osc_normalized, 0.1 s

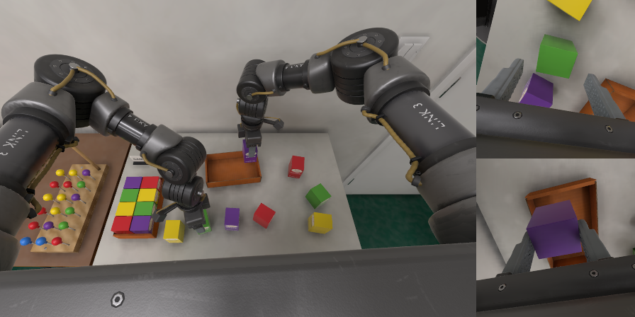R 558 -72 143, -1 0 -100, -100 -7 1, 57. L 322 109 120, 0 0 -100, 97 23 0, 84. Base. Head -3 58. Camera 120 -3 771, 53 -3 -85, -6 -100 0

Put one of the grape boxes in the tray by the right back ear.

[0.003, 0.005, -0.003, 0.000, 0.000, 0.000, 0.01, 0.000, 0.000, 0.000, 0.000, 0.000, 0.000, -0.53, 0.000, 0.000, 0.000, 0.000, 0.000]
